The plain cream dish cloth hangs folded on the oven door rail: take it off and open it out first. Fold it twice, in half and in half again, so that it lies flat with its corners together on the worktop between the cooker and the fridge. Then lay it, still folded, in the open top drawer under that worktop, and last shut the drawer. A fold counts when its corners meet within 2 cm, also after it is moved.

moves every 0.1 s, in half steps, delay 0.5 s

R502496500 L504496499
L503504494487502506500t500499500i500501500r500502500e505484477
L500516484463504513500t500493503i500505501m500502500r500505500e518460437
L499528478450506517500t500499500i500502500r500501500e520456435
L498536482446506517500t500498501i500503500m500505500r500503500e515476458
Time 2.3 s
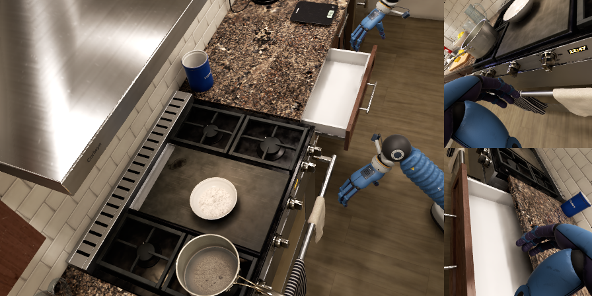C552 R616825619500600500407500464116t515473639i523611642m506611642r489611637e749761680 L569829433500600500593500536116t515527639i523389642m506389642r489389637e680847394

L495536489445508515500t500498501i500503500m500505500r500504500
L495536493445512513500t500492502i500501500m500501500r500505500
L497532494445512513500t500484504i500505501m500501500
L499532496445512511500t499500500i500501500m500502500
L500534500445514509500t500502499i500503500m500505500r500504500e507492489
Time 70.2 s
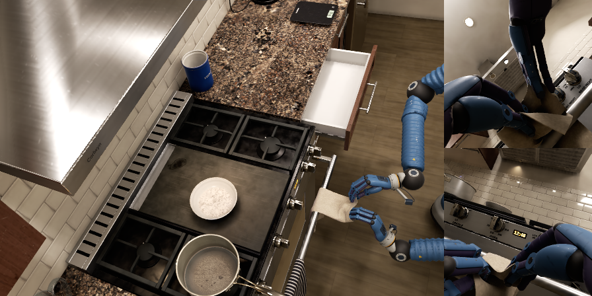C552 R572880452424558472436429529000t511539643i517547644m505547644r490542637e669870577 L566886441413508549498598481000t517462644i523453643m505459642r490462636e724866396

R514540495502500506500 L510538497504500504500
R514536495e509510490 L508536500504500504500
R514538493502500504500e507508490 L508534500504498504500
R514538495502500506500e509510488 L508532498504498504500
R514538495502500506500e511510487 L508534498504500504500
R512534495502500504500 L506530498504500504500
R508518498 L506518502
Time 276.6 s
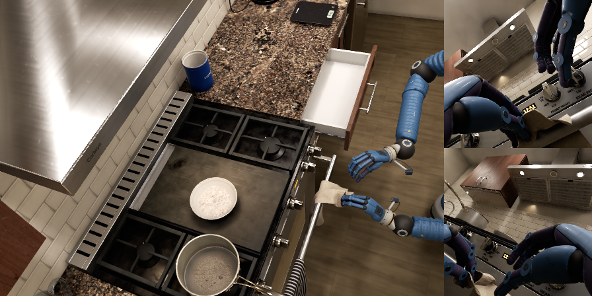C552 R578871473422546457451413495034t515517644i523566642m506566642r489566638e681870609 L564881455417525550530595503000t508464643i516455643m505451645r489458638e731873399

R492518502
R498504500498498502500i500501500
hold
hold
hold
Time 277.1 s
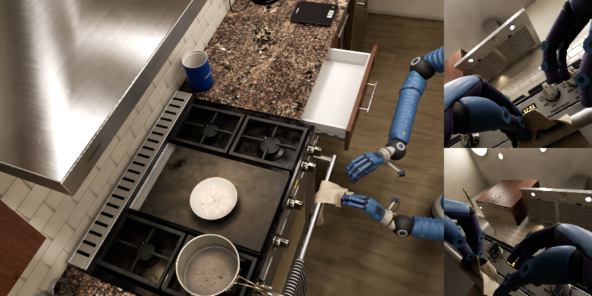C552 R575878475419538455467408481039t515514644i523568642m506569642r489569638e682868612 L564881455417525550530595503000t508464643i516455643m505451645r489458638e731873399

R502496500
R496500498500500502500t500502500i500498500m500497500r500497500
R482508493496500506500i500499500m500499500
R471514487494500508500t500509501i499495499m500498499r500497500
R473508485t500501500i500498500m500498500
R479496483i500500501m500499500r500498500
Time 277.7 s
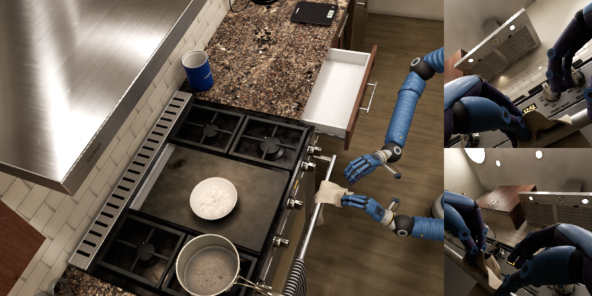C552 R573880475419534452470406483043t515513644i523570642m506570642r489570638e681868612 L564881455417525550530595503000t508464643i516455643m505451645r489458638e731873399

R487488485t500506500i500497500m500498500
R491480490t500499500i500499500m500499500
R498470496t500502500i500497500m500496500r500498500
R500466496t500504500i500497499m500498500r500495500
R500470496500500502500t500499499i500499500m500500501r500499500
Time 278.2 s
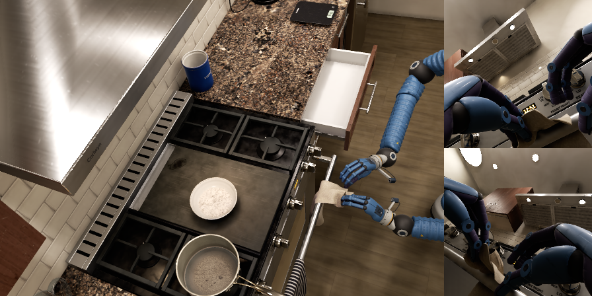C552 R568883473418530451474405485034t515518645i523566641m506568642r489567638e679869607 L564881455417525550530595503000t508464643i516455643m505451645r489458638e731873399

R498476492t500501499i500498500m500498500r500499500
R495486488t500503500m500499500r500497500
R495492486t500501500i500500501r500499500
Ri500499500m500498500
Rt500499500
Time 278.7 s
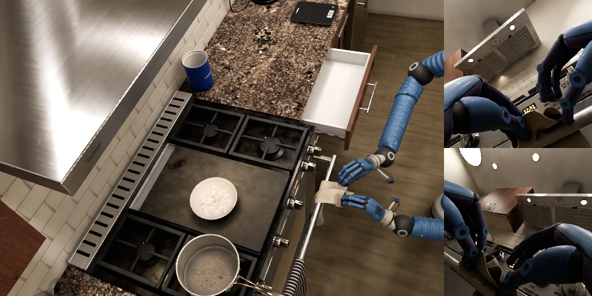C552 R566879471418530451474405485031t515518645i523564642m506565642r489564638e677869605 L564881455417525550530595503000t508464643i516455643m505451645r489458638e731873399

hold
hold
hold
hold
hold
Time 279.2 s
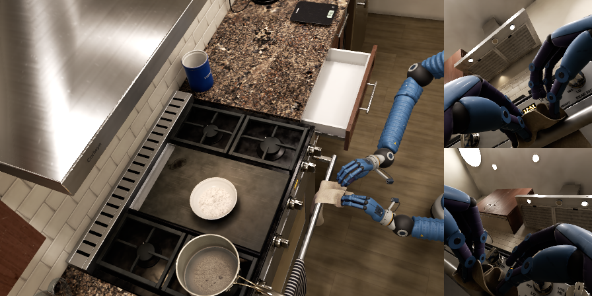C552 R564875468418529451475404485026t515522644i523563642m506563642r489562638e676868603 L564881455417525550530595503000t508464643i516455643m505451645r489458638e731873399

R504496498
hold
R502496498
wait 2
R504500500494500508500
R506502502491500516500
R508504502489500519500
R506504504489500519500
R506504502489500519500
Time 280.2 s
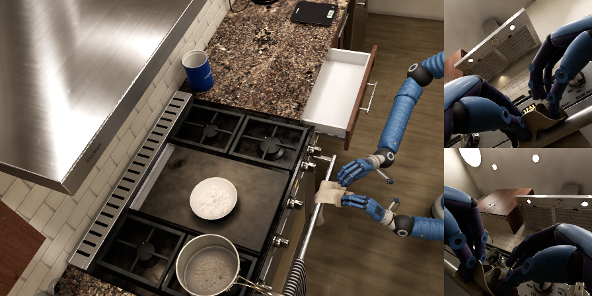C552 R564875468418529451475404485025t515522644i523561642m506561642r489562638e676868603 L564881455417525550530595503000t508464643i516455643m505451645r489458638e731873399

R506504502489500521500
R506504502489500521500
R506506502489500519500
R506504502489502519500
R506504502489500519500
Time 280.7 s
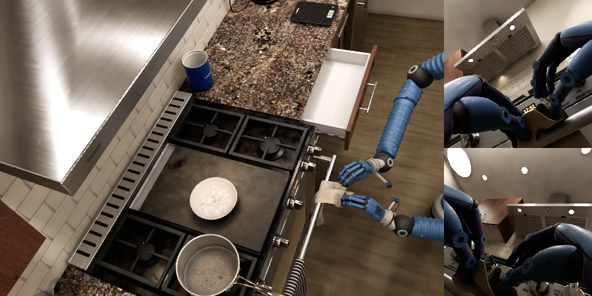C552 R565876469415515449487401492025t515522644i523561642m506561642r489562638e675869601 L564881455417525550530595503000t508464643i516455643m505451645r489458638e731873399

R504502500493500512500
hold
hold
hold
hold
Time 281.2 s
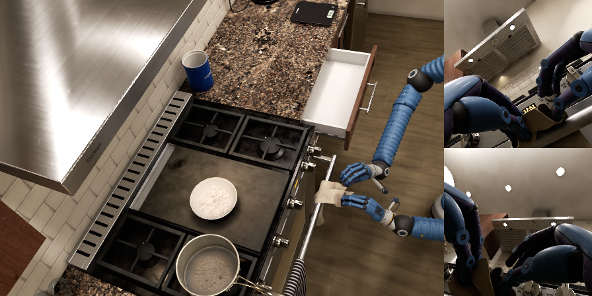C552 R566877470414494449505400503025t515522644i523561642m506561642r489562638e674870595 L564881455417525550530595503000t508464643i516455643m505451645r489458638e731874399

hold
L504496498
hold
hold
L502496498
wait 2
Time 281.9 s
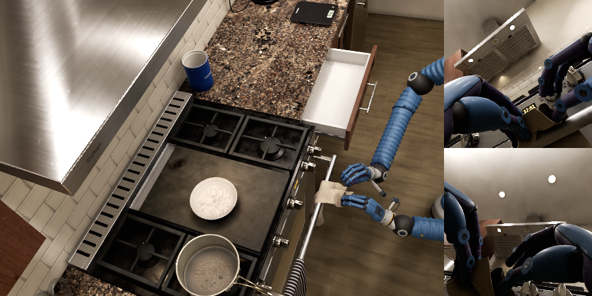C552 R567878470415488450510401506025t515522644i523561642m506561642r489562638e673870592 L564881455417525550530595503000t508464643i516455643m505451645r489458638e731874399

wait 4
R498498494
R494502492
R493500490
R493498490
R493494490
R496494492
R498496494
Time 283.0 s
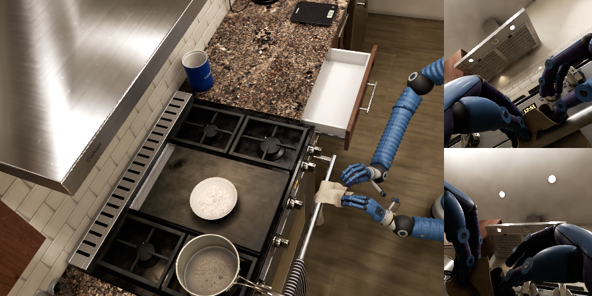C552 R566878469415488450510401506025t515522644i523561642m506561642r489562638e673870592 L564881455417525550530595503000t508464643i516455643m505451645r489458638e731873399

hold
hold
hold
hold
hold
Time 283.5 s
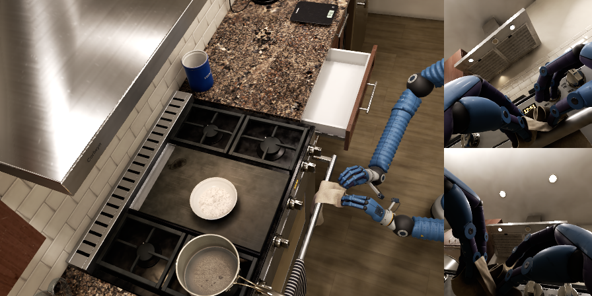C552 R564878467415488450511401506025t515522644i523561642m506561642r489562638e672870589 L564881455417525550530595503000t508464643i516455643m505451645r489458638e731874399

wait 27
R502502500 L502502500
R502508500 L504510500
R502512498 L504512500
R502512498 L504512498
R502512500 L504514498
R502512500 L504514500
hold
L502498500
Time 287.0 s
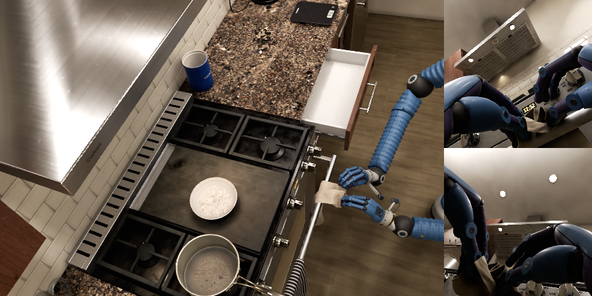C552 R563879467415488450510401506025t515522644i523561642m506561642r489562638e672870588 L564882455417525550530595503000t508464643i516455643m505451645r489458638e731874399

hold
hold
hold
hold
hold
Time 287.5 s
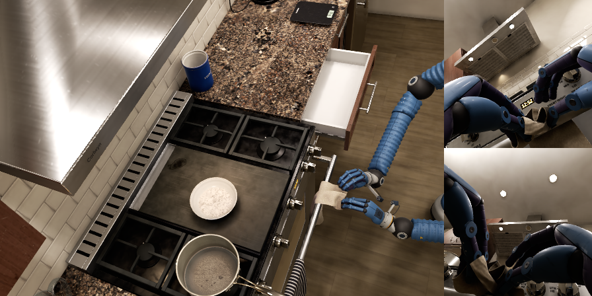C552 R563883467415488449510401506025t515522644i523561642m506561642r489562638e672871586 L565886455417525550530595503000t508464643i516455643m505451645r489458638e731874401

hold
R500492500505500490500t500501500r500499500
R498486498513500479500i500499500m500499500
R500482498515500475500t500504501r500496500
R502484498515500475500t500501500m500499500r500498500
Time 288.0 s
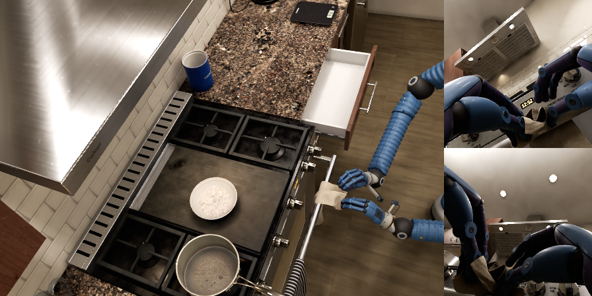C552 R563883467415488450510401506025t515522644i523561642m506561642r489562638e672871586 L565887455417525550530595503000t508464643i516455643m505451645r489458638e731874401

R502488500509500486500r500498500
R502494500t500506500i500497499m500498499r500497500
Rt500500499i500499500m500499500r500498500
R502500500t500503499i500496500m500496500r500497500
Rt500503500i500497501m500496501r500497500
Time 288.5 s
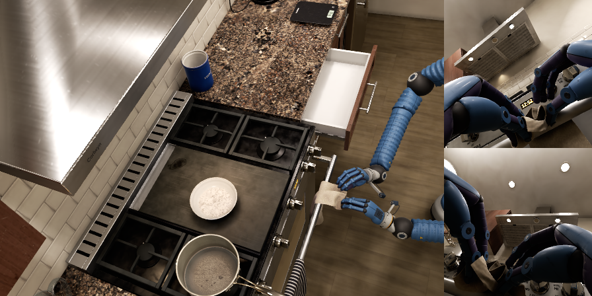C552 R563883467414499449500400500023t515522644i523561642m506561642r489561638e673870592 L565886455417525550530595503000t508464643i516455643m505451645r489458638e731874401

R504498500t500505499i500496500m500495500r500496500
R504498500t500504500i500495500m500495500
R504500500t500505500i500497499m500498499r500496500
Rt501515499i499492497m500495498r500495500
R502498500t502525497i498488495m500493497
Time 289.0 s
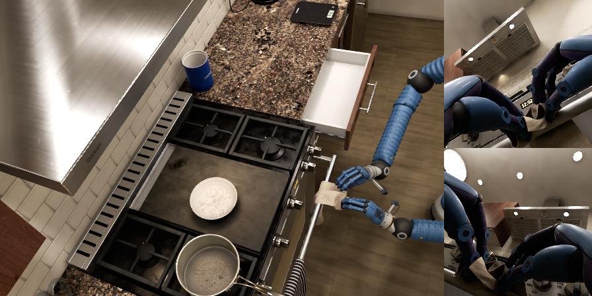C552 R563882467414510450491400495017t515526644i523558642m506558642r489556638e674870595 L565887455417525550530595503000t508464643i516455643m505451645r489458638e731874401

Rt502526496i498487495m500492497
Rt502526495r500498499
Ri497487495
Ri497486494m499492497
Rt502526495r500499500
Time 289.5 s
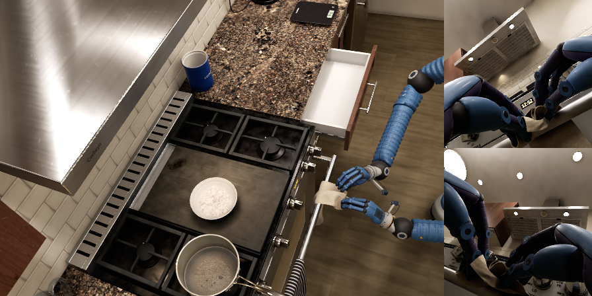C552 R563883467414510450491400495002t515535644i523552641m506552641r489550638e674870595 L565886455417525550530595503000t508464643i516455643m505451645r489458638e731874401

hold
Rm500492497r500499500
hold
R504494498498500498500i496486494
R502486500491498486500
R500476502483498475500
R500470504478500471500
R502468504476502471500
R500466504478502469500
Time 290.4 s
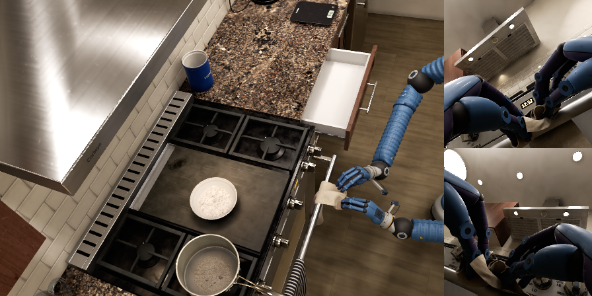C552 R563883467414510450492400495000t515537644i524551641m506550642r489546637e674870595 L565886455417525550530595503000t508464643i516455643m505451645r489458638e731874401

R496466504482504467500
R492462508486506467500e512508493
R490460509488508467500e502502494
R488456509490508464500e492494494 L502490500
R486460509492508464500e482488495 L502486500
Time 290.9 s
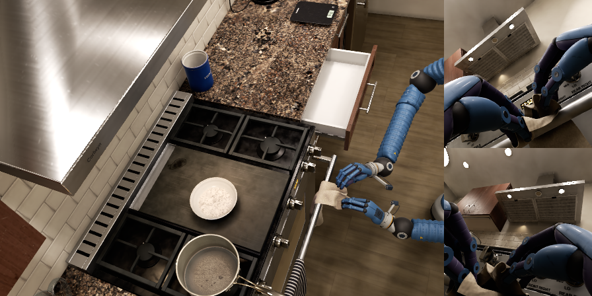C552 R563879468418519447471405510000t514537644i523551642m506550642r489546637e678873596 L565886455417525550530595503000t508464643i516455643m505451645r489458638e731874401

R481456511494510464500r500499500e468478496 L502478498
R479458511496510464500e462472494 L502476500
R484460507497508472500m500491496e464472494 L500478500
R494464502497506480500e474478493 L500480498
R504472500
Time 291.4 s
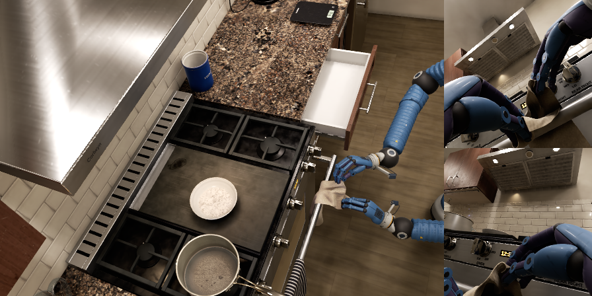C552 R561871470424538447443421525000t514537644i523551642m506551642r489546637e680875595 L565886455417525550530595503000t508464643i516455643m505451645r489458638e731874401

R508474498500500496500i498485494 L504492500
R510476495 L502494500
R512476493t502527495 L502494500
R512478493
R512478495
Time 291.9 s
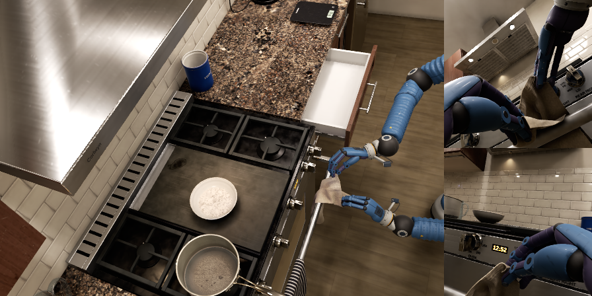C552 R556862472433554450427439532000t514537644i523551642m506551642r489545637e672868595 L564882455417525550530595503000t508464643i516455643m505451645r489458638e731873399

hold
R504492498
hold
L502496498
hold
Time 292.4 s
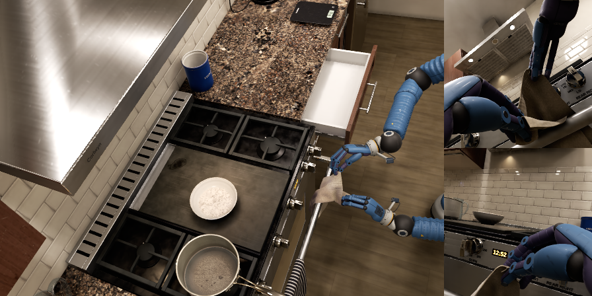C552 R558857471434557450425442533000t515537644i524551642m507551642r489545637e671867595 L564881455417525550530595503000t508464643i516455643m505451645r489458638e731873399

hold
hold
hold
hold
hold
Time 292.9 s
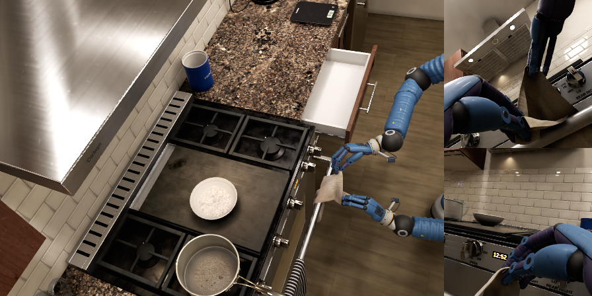C552 R559855471434557450425442533000t515537644i524551642m507551642r489545637e671867594 L564881455417525550530595503000t508464643i516455643m505451645r489458638e731873399

hold
hold
hold
hold
hold
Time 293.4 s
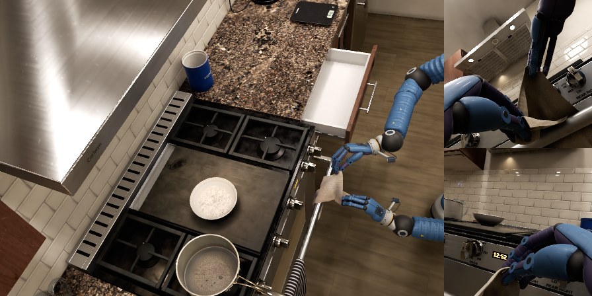C552 R559855471434557450425442533000t515537644i524551642m507551642r489545637e671867594 L564881455417525550530595503000t508464643i516455643m505451645r489458638e731873399

hold
hold
hold
hold
hold
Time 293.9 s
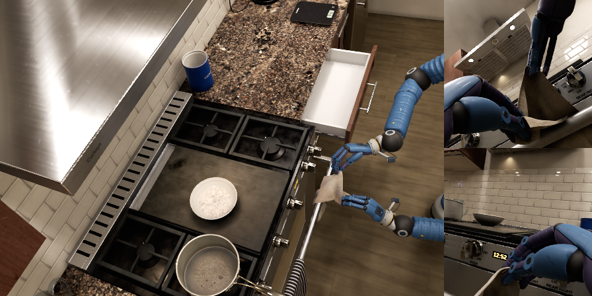C552 R559855471434557450425442533000t515537644i524551642m507551642r489545637e671867594 L564881455417525550530595503000t508464643i516455643m505451645r489458638e731873399

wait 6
R526500491500498508500 L516496497
R547504482501496516500e522520501 L528496495
R555508477501496518500 L534498492
R551510477503496520500 L532498492502502500500
R549520477505494522500 L528498493502504500500
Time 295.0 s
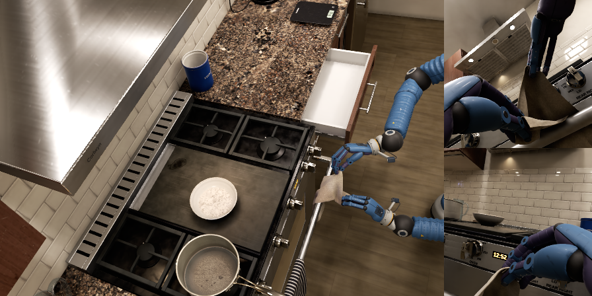C552 R559855471434557450425442533000t515537644i524551642m507551642r489545637e671867594 L564881455417525550530595503000t508464643i516455643m505451645r489458638e731873399

R547526480505494522500 L526500493502506500500
R545528482503496524500e532522498 L526500493502506500500
R545528482505496524500e528520499 L524500493502506500500
R539530484505494524500e524518499 L522500493
R533532486505494522500e520516499 L520500495502504500500
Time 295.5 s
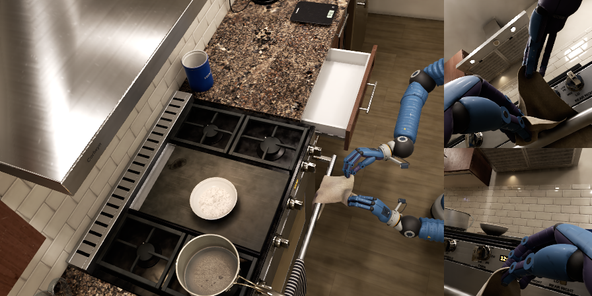C552 R569857467429549449432433530000t515537644i524551642m507551642r489545637e677872595 L570881454417525550530595503000t508464643i516455643m505451645r489458638e737876396

R527530489507496522500e514510499 L516500495502504500500
R523530489507496522500 L514498495500504500500
R520530491507494522500 L514500495500504500500
R518532491507494522500 L514500495
R518532493507496522500 L514502497502504500500
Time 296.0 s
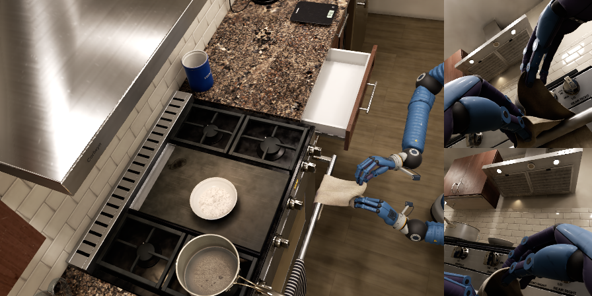C552 R581866462422534447449417523000t515537644i524551642m507550642r489545637e685878595 L577882452420525554531595503000t508464643i516455643m505451645r489458638e741875391

R518530493507496520500 L512502497
R512516495503498514500 L508498498
hold
R502496500500500500500
hold
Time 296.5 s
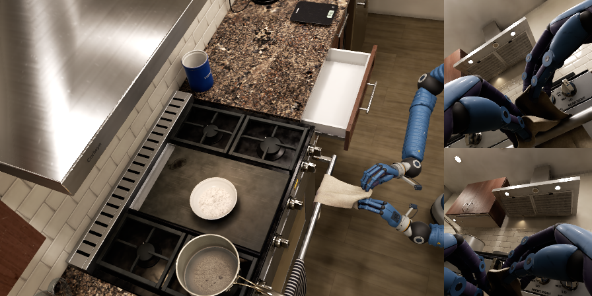C552 R586873459419523446464408515000t515537644i524550642m507550642r489545637e688880596 L580883451421525556531595502000t508464643i516455643m505451645r489458638e743875387

hold
hold
hold
hold
hold
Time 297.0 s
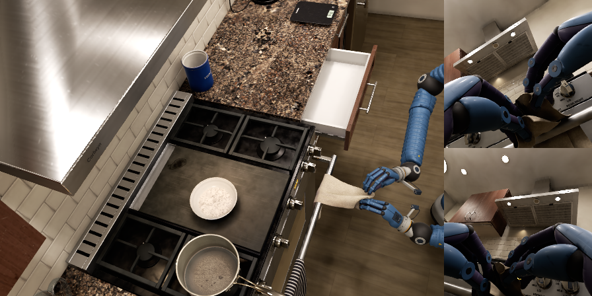C552 R588877458418516445473405512000t514537644i524550642m507550642r489545637e687879596 L582884451422524558532595503000t508464643i516455643m505451645r489458638e744875386

hold
hold
hold
hold
R498504496
R494508492m499491496
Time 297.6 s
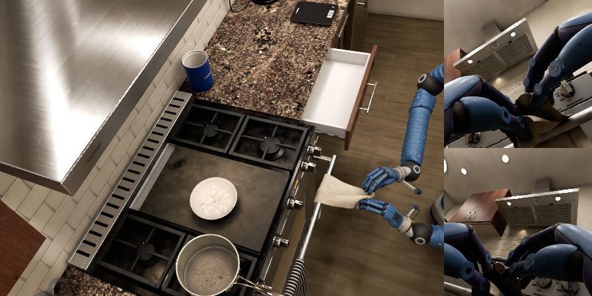C552 R588877458418517445473405512000t514537644i524550642m507550642r489545637e687879596 L582884451422524558532595503000t508464643i516455643m505451645r489458638e744875386

Rt502519497i496489495m499493497r500502500
R500496498t501505499i498496498m500497498r500505500
R500494500t501493500i499503500m500503500r500509500
R500492502t501495500i500501500m500501500r500505500
R500492502t501492500i500504500m500504499r500506501
R500492500t500497500i500501500m500501500r500501500
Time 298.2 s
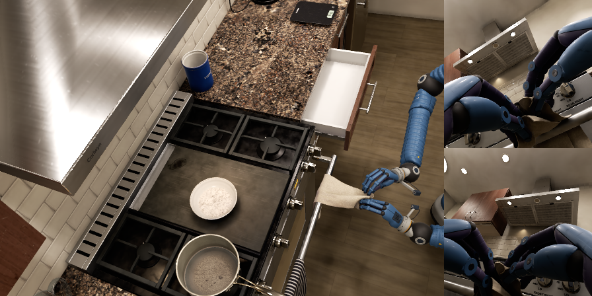C552 R587879458418517445473405512000t514537644i524550642m506550642r489545637e687880595 L582884451422524558532595503000t508464643i516455643m505451645r489458638e744875386

R500492500t500495500i500504500m500504500r500504500
R502492502t500497500i500501500m500501500r500502500
R504492508t500494500i500504500m500504500r500505500
R509494514t500498500i500501500m500501500r500501500
R511496515504498502500t500495500i500504500m500504500r500504500
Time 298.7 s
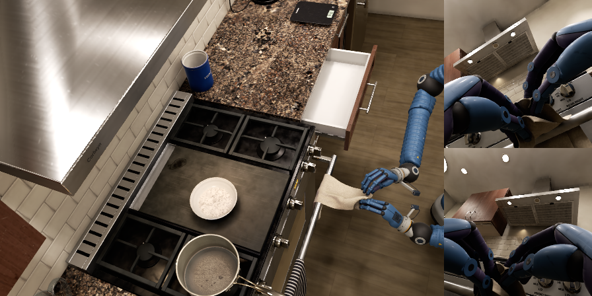C552 R587878458418516445473405512005t515532644i523552642m506552642r489552637e687879595 L582884451422524558532595503000t508464643i516455643m505451645r489458638e744875386

R511498517510494503500t500498500i500501500m500501500r500501500
R511500521518490505500t500495500i500504500m500504500r500504500
R511500521524486509500t499498500i500501500m500501500r500501500
R513500521526482509500t500495500i500504500m500504500r500504500
R511502519526482509500t500493500i500507500m500507500r500507500
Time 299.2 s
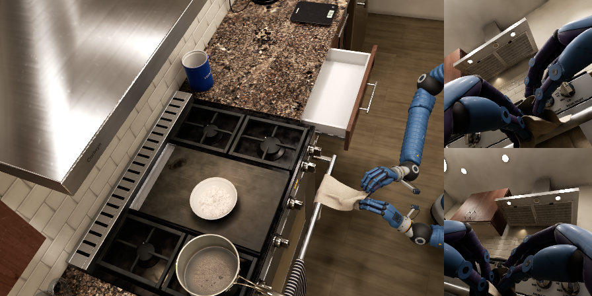C552 R587877459418517445473405512015t515527644i523557642m506557642r489558637e687879596 L582884451422524558532595503000t508464643i516455643m505451645r489458638e744875386

R509500512516488505500t500490500i500510500m500510500r500510500
R504496504506496502500t500492499i500508500m500508500
Rt500495500
L502496498
Rt499500500m500499500r500499500
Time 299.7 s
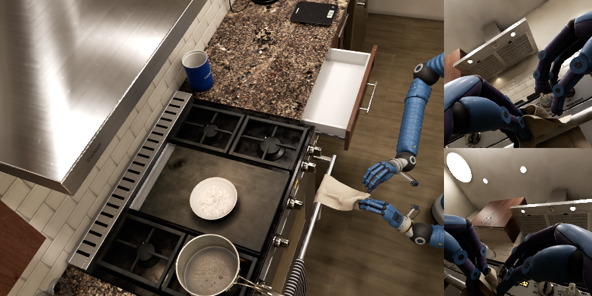C552 R590878464423522441478403493023t515522644i523561642m506561642r489562637e684872609 L582884451422524558532595503000t508464643i516455643m505451645r489458638e744875386

R500510500494494506500t500502500i500499500m500499500
R498526500487486515500t500509501i500496500m500498500r500497500
R496536500483482519500t500501500i500498500r500498500
R496532496481480519500t500501500r500497500
R497522490487484513500t500507500i499496499m500497499
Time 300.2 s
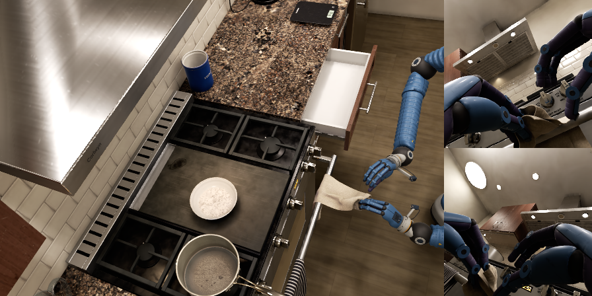C552 R591879466425525439481403484044t515512644i523571642m506571642r489572637e682869613 L582884451422524558532595503000t508464643i516455643m505451645r489458638e744875386

R495508486t500501500i500498500m500498500
R495498486i500500501m500500501r500498500
R495494484t500505500i500497500m500498500r500497500
R495494482t500501500i500498500m500498500r500498500
R495494482m500499500r500498500
